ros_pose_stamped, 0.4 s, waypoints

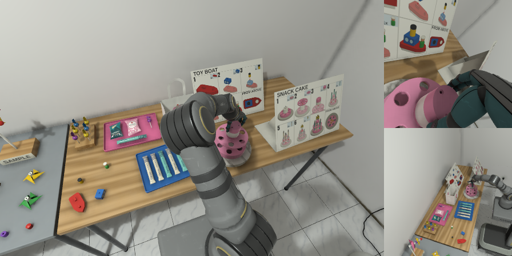R 475 -225 165, -1 2 -100, 28 -96 -2, 64, tips 12 1 105, 18 77 105, 4 78 105. Base. Camera 14 134 775, 63 -22 -75, -33 -94 0
pose: {position: {x: 0.4750, y: -0.2250, z: 0.1648}, orientation: {x: -0.990, y: -0.144, z: 0.003, w: 0.008}}
gripper: {position: 0.0636}
thumb: {thumb_x: 0.0125, thumb_y: 0.0013, thumb_z: 0.1046}
index: {index_x: 0.0176, index_y: 0.0773, index_z: 0.1050}
middle: {middle_x: 0.0036, middle_y: 0.0776, middle_z: 0.1054}
base: {forward: 0.0000, left: 0.0000, turn_left: 0.000}

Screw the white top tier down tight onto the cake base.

pose: {position: {x: 0.4752, y: -0.2235, z: 0.1656}, orientation: {x: -0.875, y: -0.484, z: 0.001, w: 0.001}}
gripper: {position: 0.0633}
thumb: {thumb_x: 0.0125, thumb_y: 0.0017, thumb_z: 0.1047}
index: {index_x: 0.0178, index_y: 0.0776, index_z: 0.1050}
middle: {middle_x: 0.0036, middle_y: 0.0774, middle_z: 0.1054}
base: {forward: 0.0000, left: 0.0002, turn_left: 0.000}
